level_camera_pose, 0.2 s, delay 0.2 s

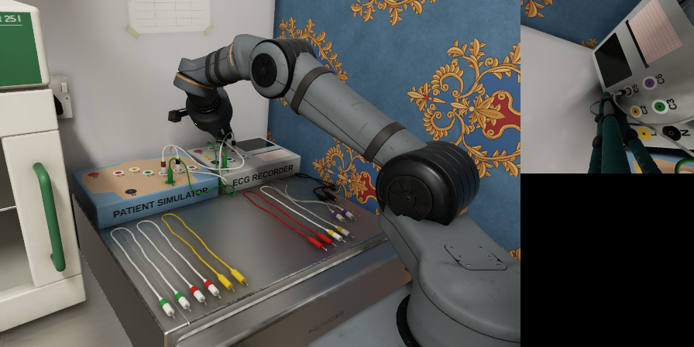R -82 364 1039, 14 67 73, 79 37 -49, 13. Camera 451, 2 41 91, 100 -5 0
R480591510514567573579537451013

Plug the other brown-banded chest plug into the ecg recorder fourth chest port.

R480595510514569571579535450007
